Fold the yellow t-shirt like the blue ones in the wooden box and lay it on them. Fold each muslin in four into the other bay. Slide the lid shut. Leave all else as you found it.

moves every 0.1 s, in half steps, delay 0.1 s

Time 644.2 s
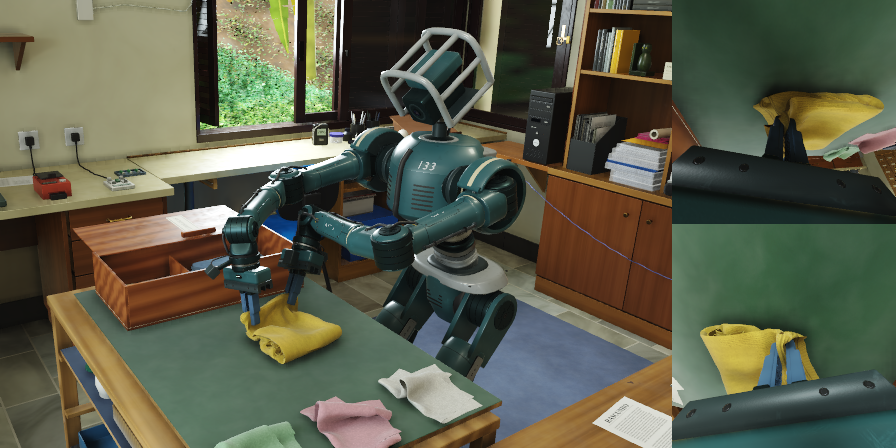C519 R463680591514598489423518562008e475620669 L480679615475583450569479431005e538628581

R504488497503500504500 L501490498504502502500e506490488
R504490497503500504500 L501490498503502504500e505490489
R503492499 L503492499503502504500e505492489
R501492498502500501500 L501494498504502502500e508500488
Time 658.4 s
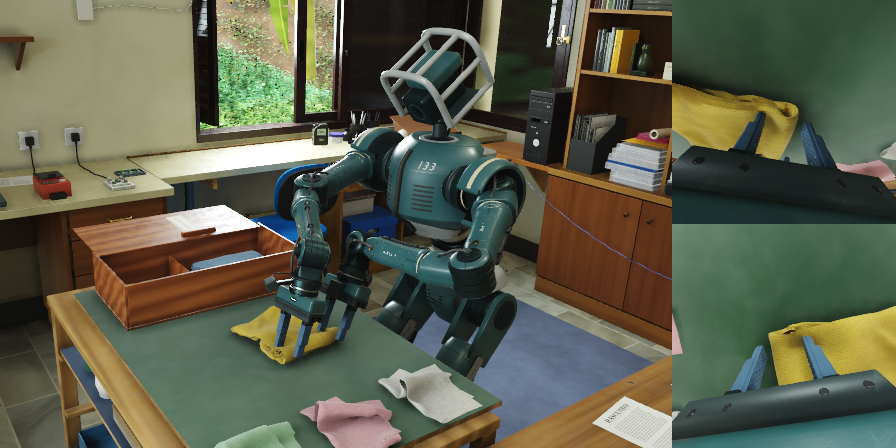C519 R484686569479596479430500572052e491620654 L505686590469590470570500428051e575629553

hold
L500502500
hold
R501502498501500498497
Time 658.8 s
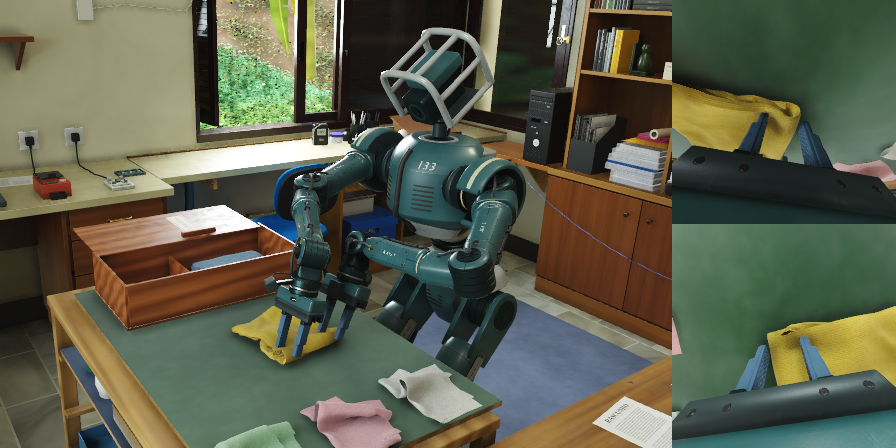C519 R484686569479596480430500572044e491620654 L505686590469590470570500428044e575629553

hold
hold
R500502500500500500494 L501500498500500500491
hold
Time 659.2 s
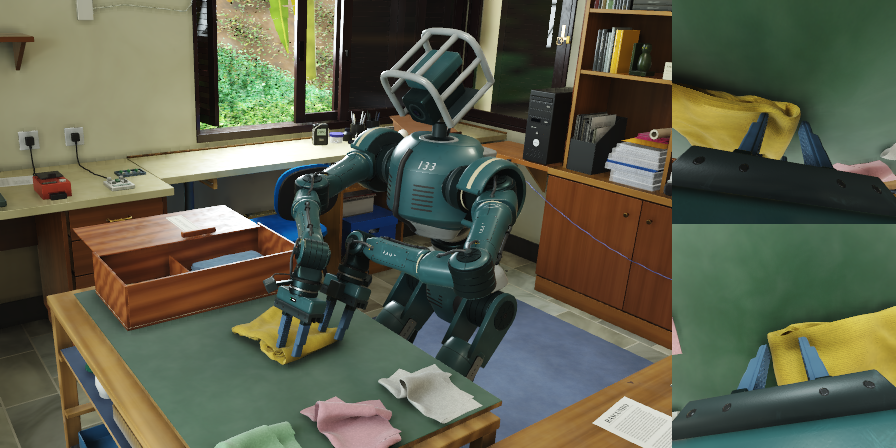C519 R484686569479596480430500572035e492620653 L505686590469590470570500428042e575629553

L500502500
hold
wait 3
R500502500500500500497
R500502500500500500509
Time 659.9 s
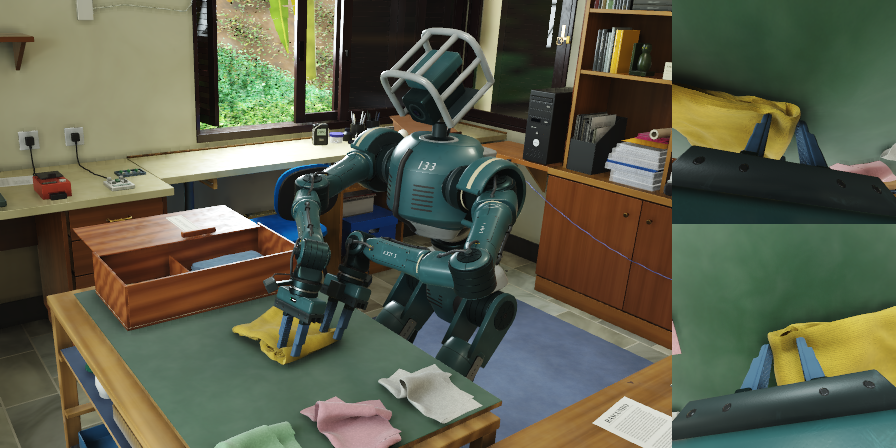C519 R484686569479596480430500572035e492620653 L505686590469590470570500428035e575630553

hold
R501500498498500499492 L500500500500500500491
hold
R498502499
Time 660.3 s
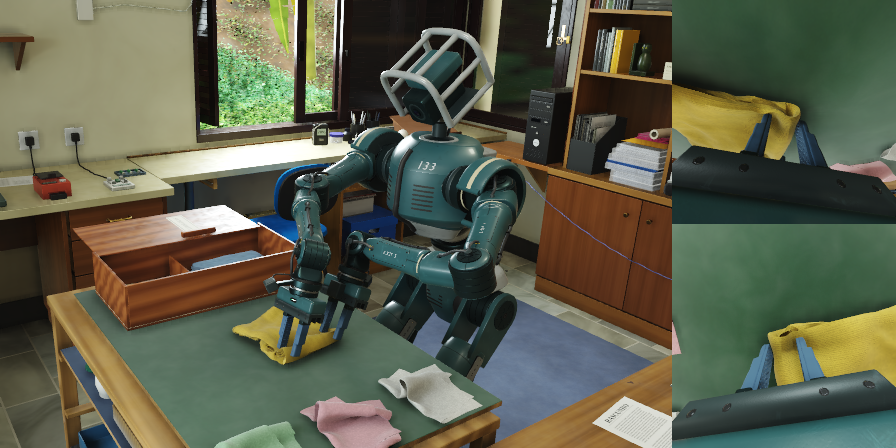C519 R484686569479596480430500572032e491620654 L505686590469590470570500428032e575630553

hold
R500502500
hold
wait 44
R500502500500500500490 L500502500500500500492
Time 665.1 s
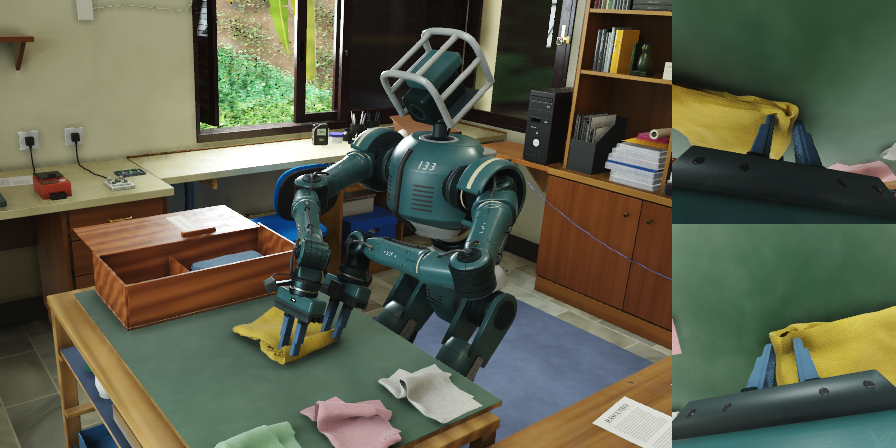C519 R484686569479596480430500572026e491620654 L505686590468590470570500428026e575629553

hold
hold
L501502498500500500497
hold
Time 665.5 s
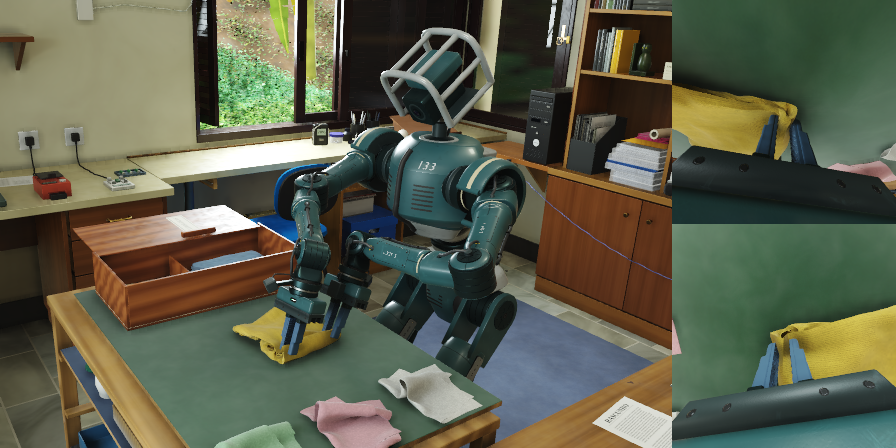C519 R484686569479596480430500572017e491620654 L505686590468590470570500428016e575630553

hold
R500502500500500500493 L498502499501500498494
hold
L500502500500500500497
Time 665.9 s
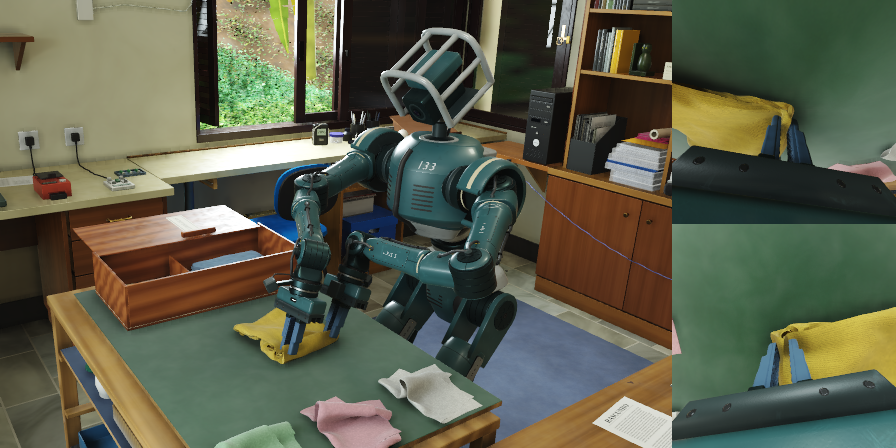C519 R484686569479596480430500572011e491620654 L505686590469590470570500428011e575630553

R501504498500500500497
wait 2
R498502499
hold
R500500500 L500500500500500500504
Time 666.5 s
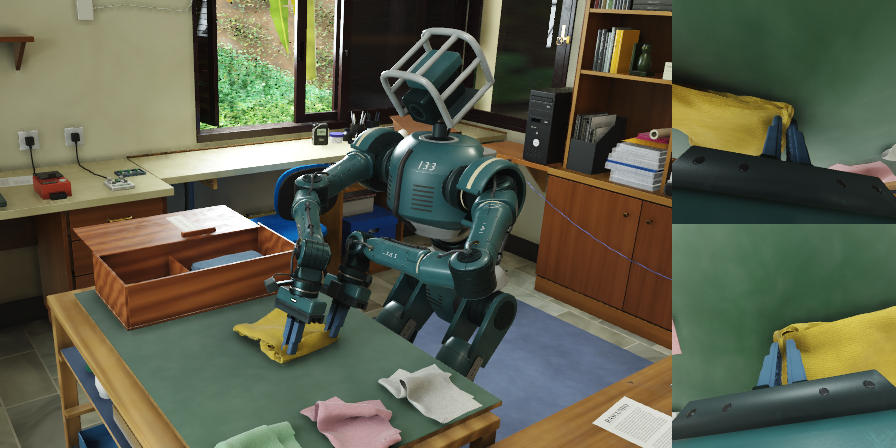C519 R484686569479596480430500572009e491621654 L505686590468590470570500428008e575630553

R500502500500500500504
hold
L498502499500500500497
R500500500500500500496
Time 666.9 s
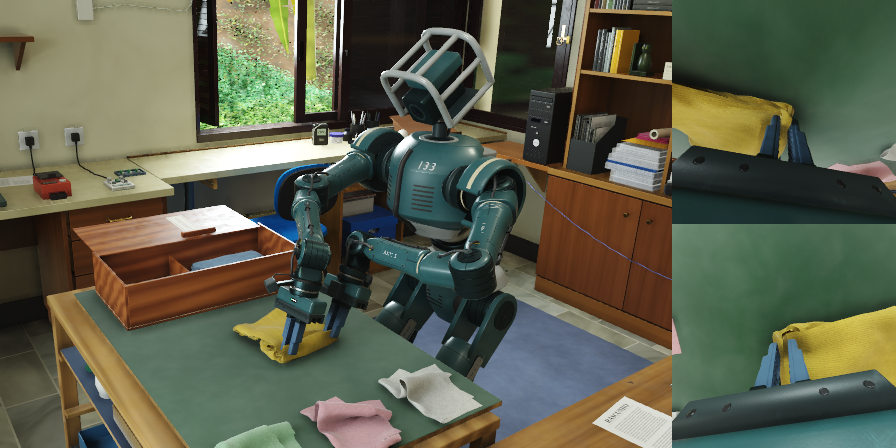C519 R484686569479596480430500571013e491621654 L505686590468590470570500428012e575630553

hold
hold
hold
R498502499500500500495 L500500500500500500495
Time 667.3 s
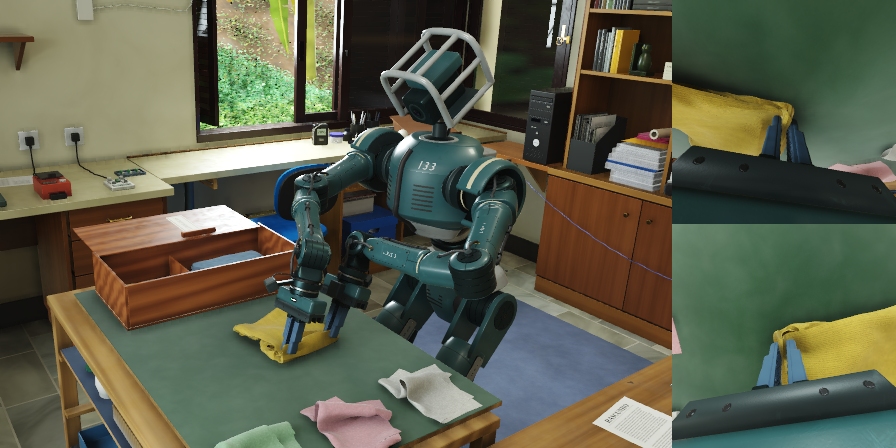C519 R484686569479596480430500572009e491620654 L505686590468590470570500428010e575630553

R498498499500500500495 L500496500500500500495
R500494500 L500492500
R500490500 L500490500
R498488499 L497488501
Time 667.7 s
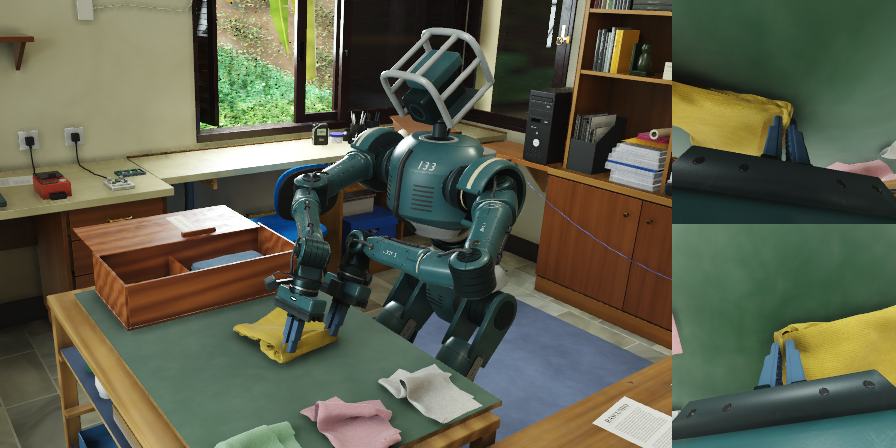C519 R484685569479596480430500572007e491620654 L505685590468590470570500428007e575629553

R497488501 L497488501
R497488501 L499488502
R497488501 L499490502
R497488501 L499490502
